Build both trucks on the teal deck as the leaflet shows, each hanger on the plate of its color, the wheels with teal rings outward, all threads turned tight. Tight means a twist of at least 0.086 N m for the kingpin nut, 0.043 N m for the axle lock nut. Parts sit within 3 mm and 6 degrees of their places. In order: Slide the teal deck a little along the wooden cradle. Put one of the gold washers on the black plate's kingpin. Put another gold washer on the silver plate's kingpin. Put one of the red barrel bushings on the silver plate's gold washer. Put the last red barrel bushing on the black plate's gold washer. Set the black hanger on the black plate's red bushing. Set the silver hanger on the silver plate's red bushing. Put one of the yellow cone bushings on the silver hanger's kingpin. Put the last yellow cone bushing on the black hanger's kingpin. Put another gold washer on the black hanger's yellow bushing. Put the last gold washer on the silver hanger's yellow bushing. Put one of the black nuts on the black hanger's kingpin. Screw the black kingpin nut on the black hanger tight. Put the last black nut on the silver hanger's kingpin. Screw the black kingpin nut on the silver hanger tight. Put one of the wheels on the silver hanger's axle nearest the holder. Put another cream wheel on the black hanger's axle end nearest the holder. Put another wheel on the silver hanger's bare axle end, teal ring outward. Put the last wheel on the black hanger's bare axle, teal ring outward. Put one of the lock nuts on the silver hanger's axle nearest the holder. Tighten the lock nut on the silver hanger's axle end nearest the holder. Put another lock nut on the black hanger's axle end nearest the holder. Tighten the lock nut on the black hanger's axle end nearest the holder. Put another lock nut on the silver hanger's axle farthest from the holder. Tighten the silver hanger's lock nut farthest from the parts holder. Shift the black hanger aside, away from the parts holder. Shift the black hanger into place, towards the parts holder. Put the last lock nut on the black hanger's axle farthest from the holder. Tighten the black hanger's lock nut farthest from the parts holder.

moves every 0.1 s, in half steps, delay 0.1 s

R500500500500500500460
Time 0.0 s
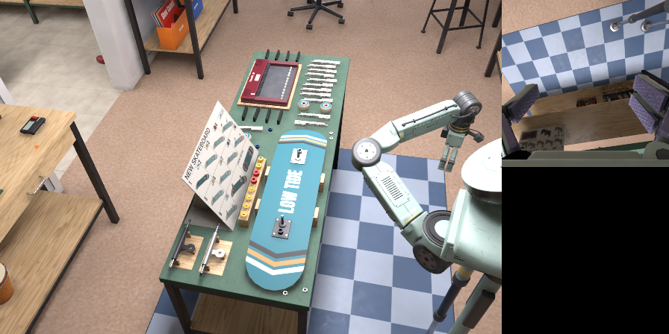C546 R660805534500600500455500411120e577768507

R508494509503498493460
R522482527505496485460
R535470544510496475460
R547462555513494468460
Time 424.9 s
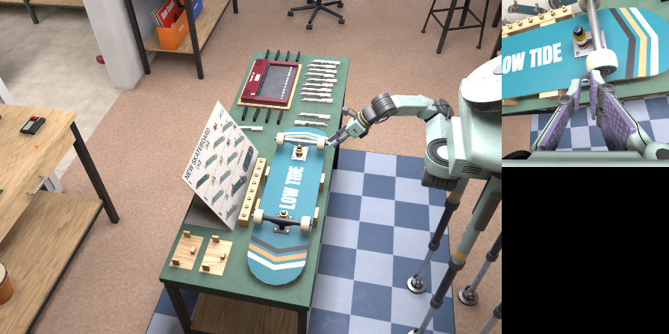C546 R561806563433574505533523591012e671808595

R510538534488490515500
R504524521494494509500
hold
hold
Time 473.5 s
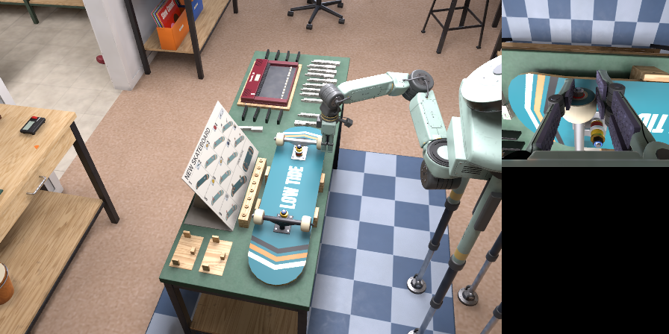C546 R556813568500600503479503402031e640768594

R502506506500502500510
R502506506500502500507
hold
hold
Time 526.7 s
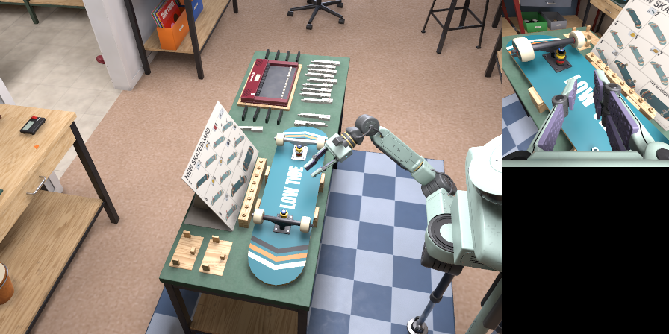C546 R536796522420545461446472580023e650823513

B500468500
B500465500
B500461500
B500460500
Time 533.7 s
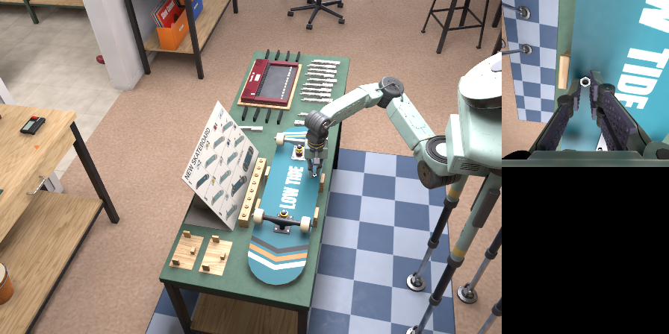C546 R541822542499600500400500508012e614773594

hold
R500478500
R498456501
R485444510498502501500
R466450521496504500500
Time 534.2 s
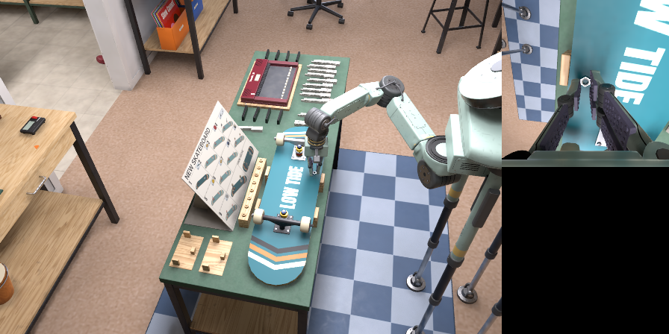C546 R541818542499600499400499508012e614771594

R436472538491506501500
R414498552487508501500
R403514559485508502500
R401516560486510504500
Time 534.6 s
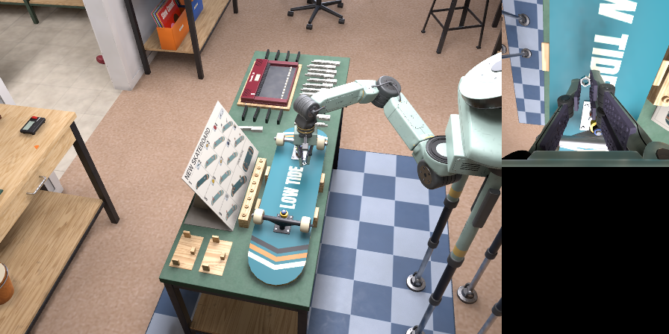C546 R529811549499600493401500512012e609771591

R403514559487510506500
R403514559486510504500
R401516560486510504500
R404516558487510506500
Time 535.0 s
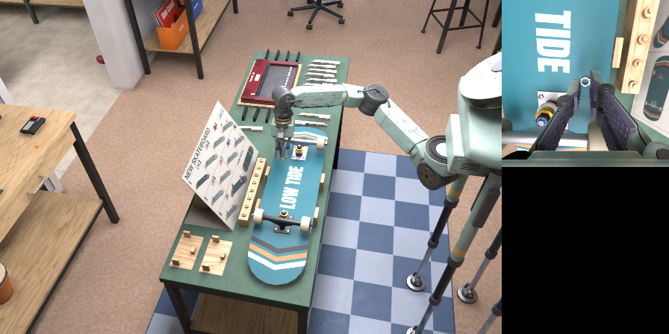C546 R509814561497598482402500518012e597777587

R414512552489508505500
R434510542493506504500
R463508524497504502500
R486504509
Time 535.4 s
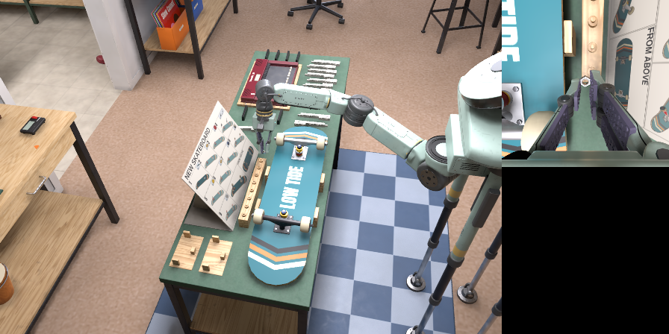C546 R492816571494596473403500524012e583780576

hold
R500500500
R499502498
R500508493
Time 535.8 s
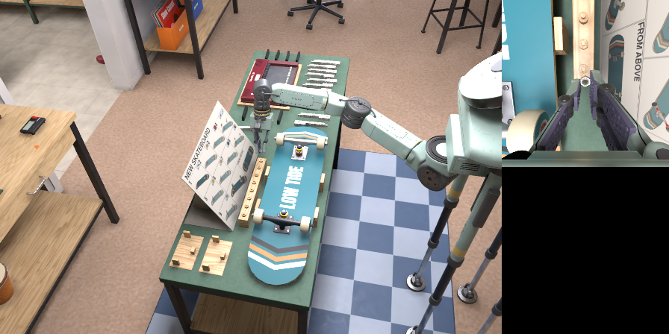C546 R490817573493596473403500525012e581780575

R501516487
R500522486501500502500
R499522484
R498518489
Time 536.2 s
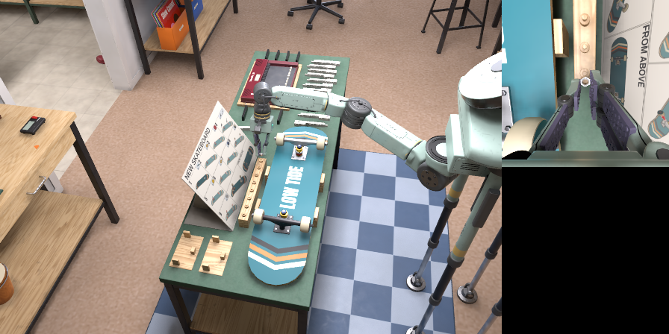C546 R490820570493596473403499525012e582781576

R500514496
R498508497
R498506494502500499500
R497504492514500496500
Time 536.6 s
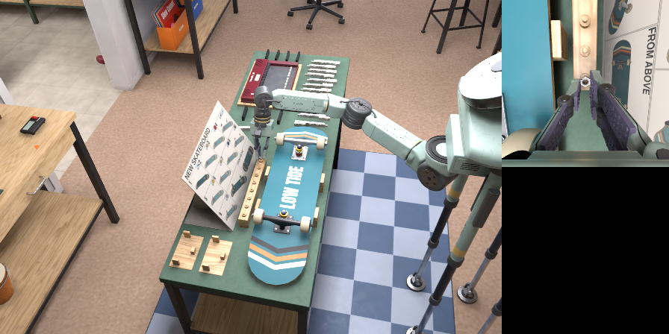C546 R490822569492596473403499525012e583783577

R497504492528500492500
R498500494537500491500
R500498496535500492500
R499500498523500495500
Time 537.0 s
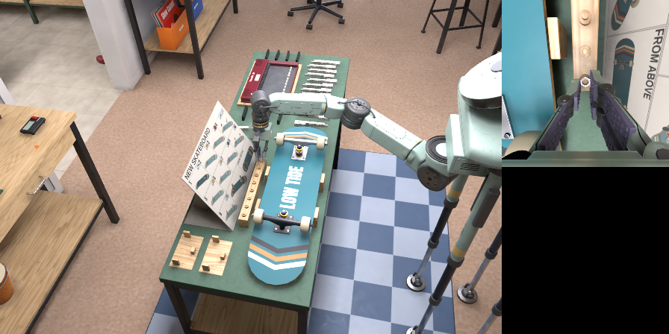C546 R490823568497599490403500525012e580779574

R500502500
hold
hold
R500500500500500500510
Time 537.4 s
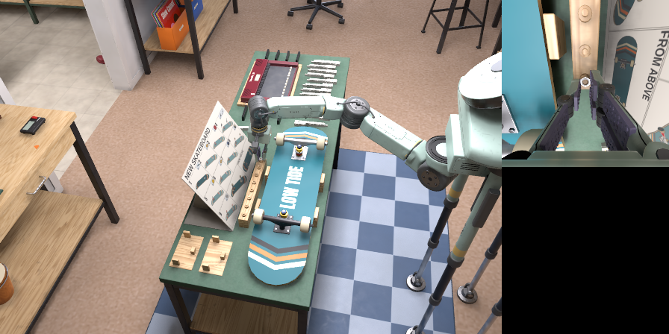C546 R490823567499600500403499524012e579777572

R500500500500500500509
hold
hold
R500500500508500497500
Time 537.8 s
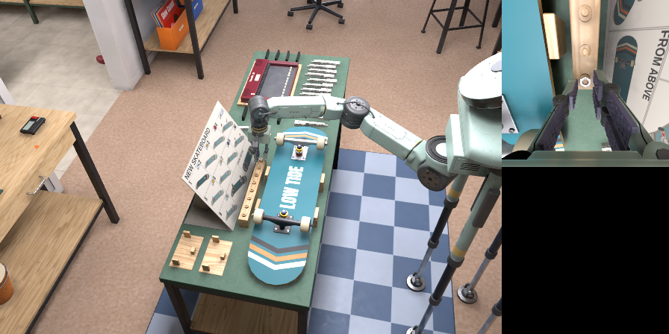C546 R490823567499600500403499524022e579777572

R499498498520500494500
R498498494531500492500
R498496494537500491500
R500498496537500491500
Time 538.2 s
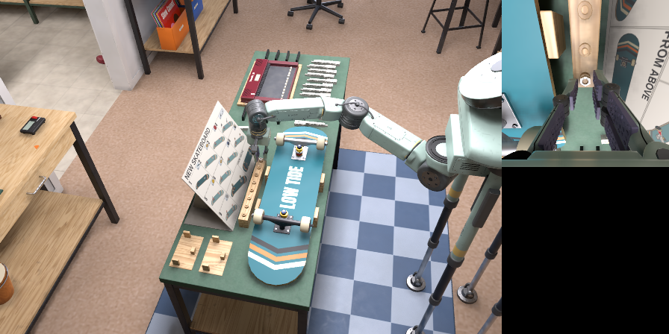C546 R490823567502599512403499524021e577775569

R500498496535500492500
R498498494535500492500
R498498494536500489500
R497498495536500489500
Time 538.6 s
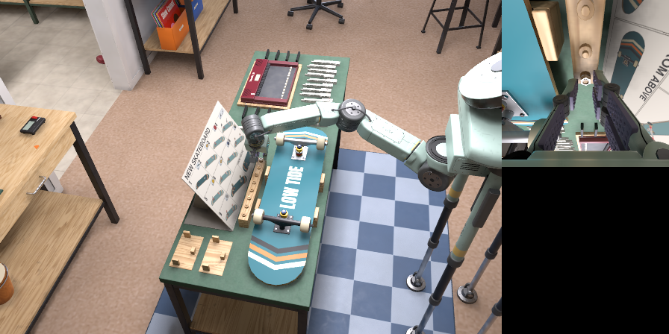C546 R490822566509592537403499524021e573772561

R498500494537500491500
R498500494535500492500
R498500494535500492500
R498500494526500493500
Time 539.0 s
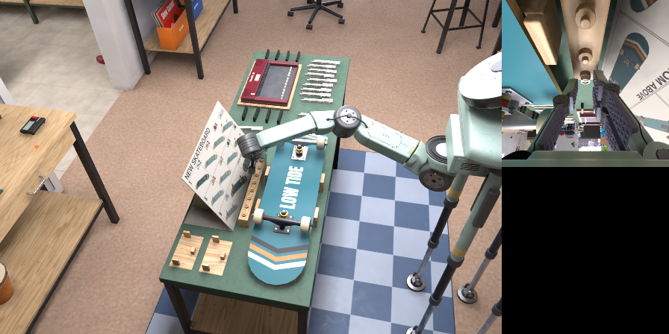C546 R489822565514579559403499524021e567772553

R499500498514500496500
R500500500
hold
hold
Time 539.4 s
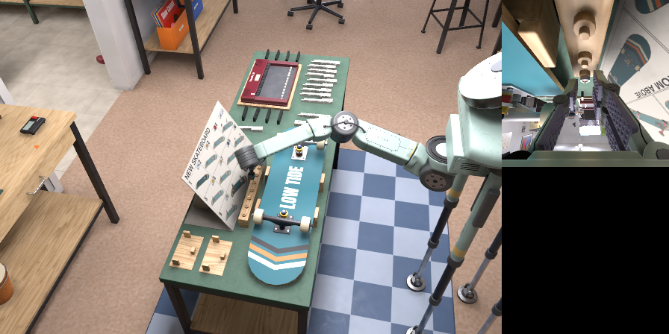C546 R489822564517570569403500524021e565773548

hold
R501500502498498501479
hold
hold
hold
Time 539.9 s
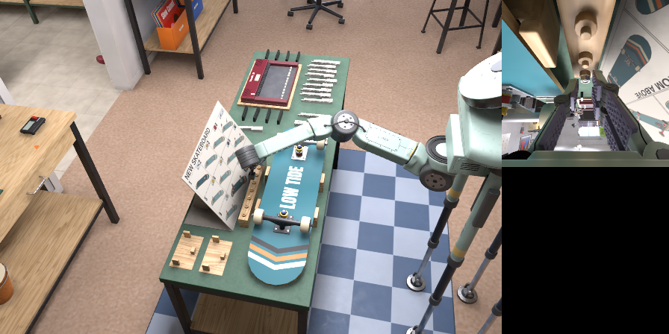C546 R489822564516571569403499523016e565773549

hold
hold
hold
hold
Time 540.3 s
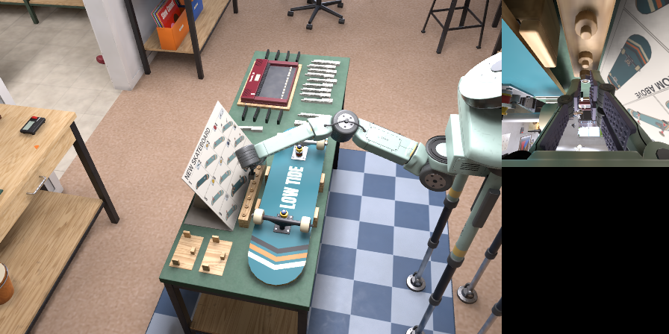C546 R489822564516571569403499523012e565773549

R500486500
R500470500
R502462499
R502464499500506504500
R500480500507528526500
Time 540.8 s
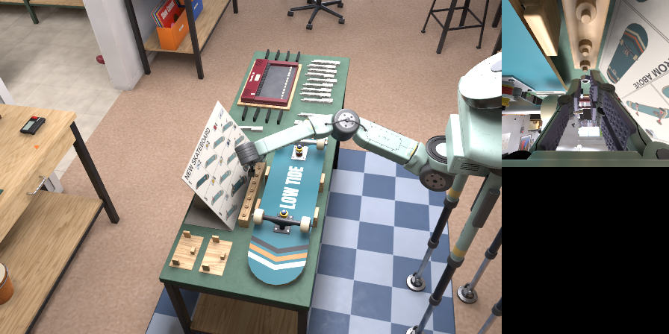C546 R489817564516571568403499523012e566770548

R498492501513554551500
R500500500516566563500
R500500500516568566500
R500500500517570568500
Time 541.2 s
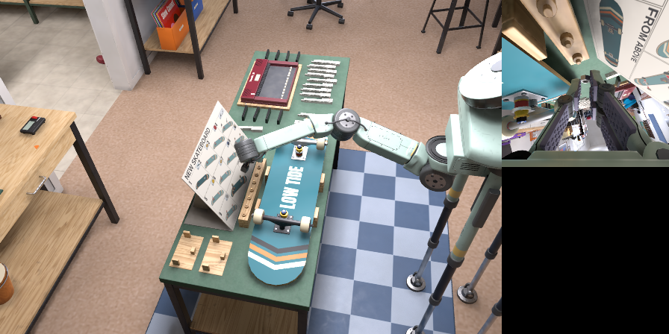C546 R489814564517571569419470551012e566770548

R503500498515566564500
R517502478504546552500
R535500454493520533500
R552498429485506528500
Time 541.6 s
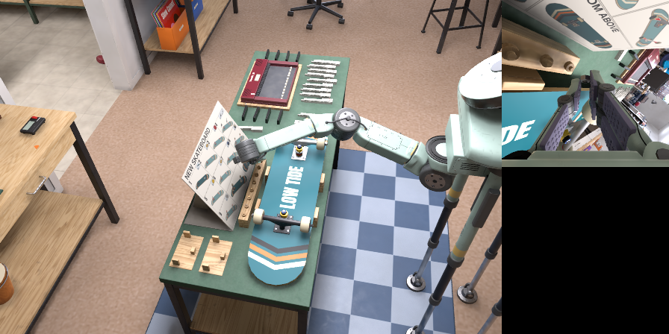C546 R490815563515572568468439572012e567770550

R564498414482504531500
R569498407480504532500
R570500406480506532500
R571500403478506533500
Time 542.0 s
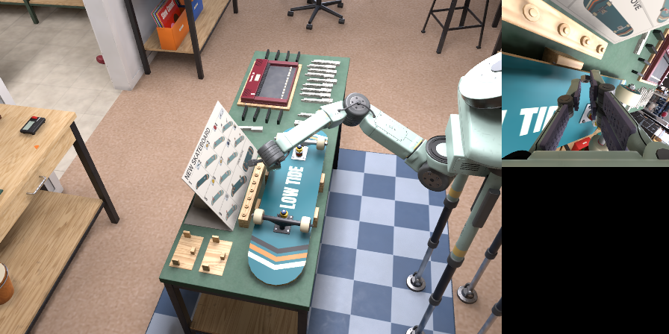C546 R502814546500581559484442580012e577764562

R569500407480504532500e531496535
R570498406480504532500e525500529
R571500403479504534500
R569498404479504534500
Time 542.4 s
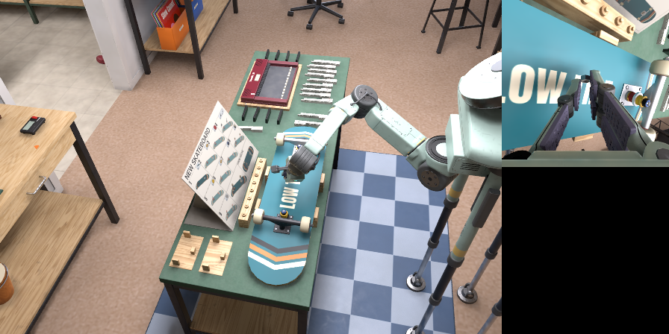C546 R517814527481586548500451587012e584762570

R568500405480504532500
R568498405480504532500
R568498402479504534500
R564498403479504534500
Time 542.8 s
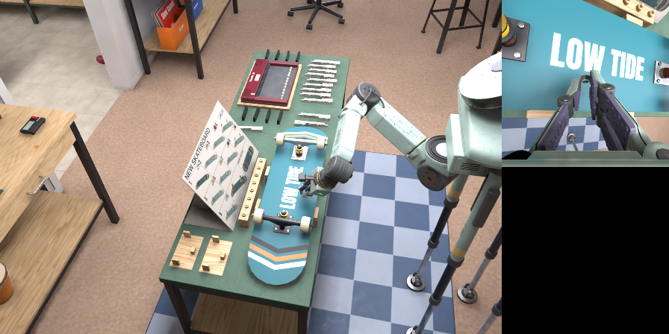C546 R531814507461584537513466593012e585761570

R556498401480502532500e467490455
R533498399477502531500
R515498396474502530500
R494498409477502524500
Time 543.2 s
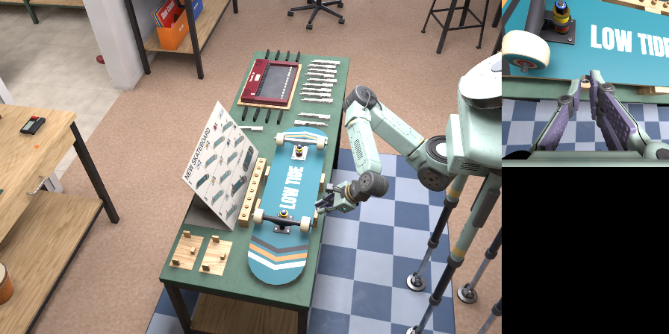C546 R542813487441577526522484596012e579758561

R482498431481500519500
R484498460
hold
R499500498498500501500
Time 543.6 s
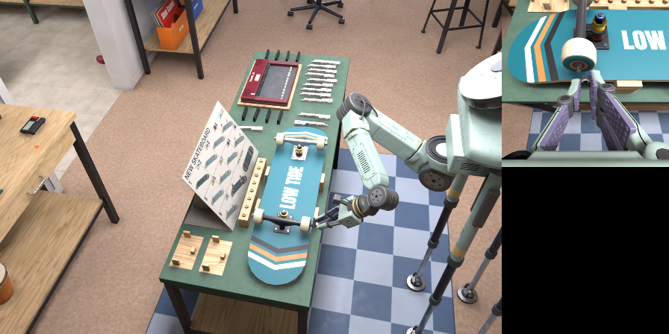C546 R540813472431571517524500597012e573757551

hold
hold
R497500495501502502500
R494500490501504502500
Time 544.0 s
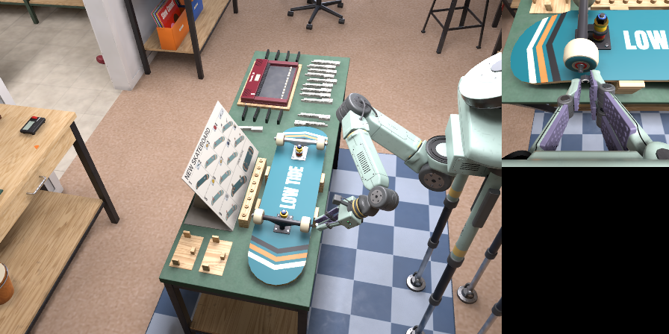C546 R540813472431570517524501597012e573757551

R490500492503504501500
R491500496
R494500499
hold
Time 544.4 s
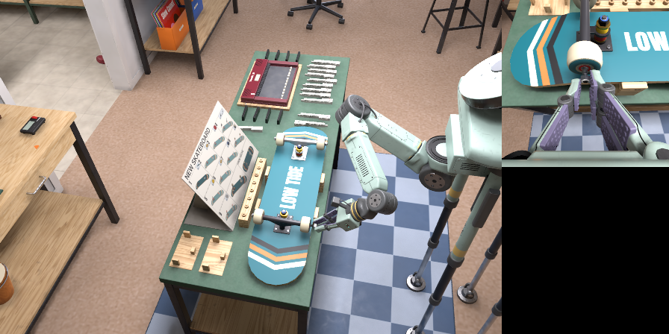C546 R538813471431570519526499596012e572757548

hold
R498500501498502501500
R497500502
R492500503
R490500504
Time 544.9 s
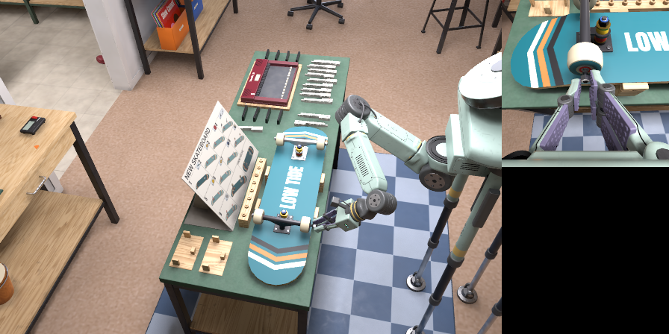C546 R538813471431570519527500596012e572757548

hold
R498500501
hold
hold
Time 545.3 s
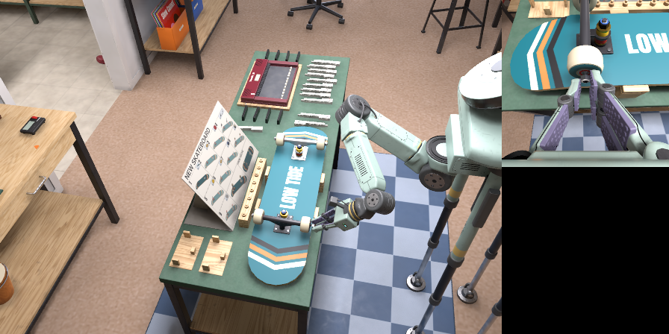C546 R537813471431570519527500596012e572757549

R498500501500500500510
R498500501500500500508
hold
hold
